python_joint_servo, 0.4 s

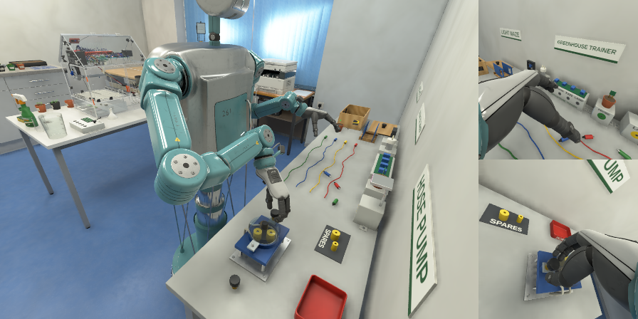R joints 61 36 -86 126 26 -110 115, 394 -162 109, 0 0 -100, 83 -55 0, 37, tips 14 21 124, 24 73 126, 6 73 126. L joints -24 23 20 144 13 -56 79, 396 343 202, 66 -40 -63, -59 -80 -11, 96, tips 15 12 123, 21 -106 124, 4 -106 125. Torso joints 389. Base. Camera 572 -658 575, -46 74 -49, 83 55 4
right.servo_j([1.061, 0.628, -1.506, 2.194, 0.446, -1.928, 2.008])
right.gripper.move(0.037)
right.move_thumb(0.014, 0.021, 0.124)
right.move_index(0.024, 0.073, 0.126)
right.move_middle(0.006, 0.073, 0.126)
left.servo_j([-0.420, 0.405, 0.344, 2.511, 0.221, -0.986, 1.379])
left.gripper.move(0.096)
left.move_thumb(0.015, 0.012, 0.123)
left.move_index(0.021, -0.106, 0.124)
left.move_middle(0.004, -0.106, 0.125)
torso.move(0.389)
base.move(0.000, 0.000, 0.000)

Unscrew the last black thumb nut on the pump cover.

right.servo_j([1.060, 0.626, -1.504, 2.192, 0.448, -1.934, 2.013])
right.gripper.move(0.024)
right.move_thumb(0.015, 0.028, 0.124)
right.move_index(0.024, 0.065, 0.126)
right.move_middle(0.006, 0.065, 0.126)
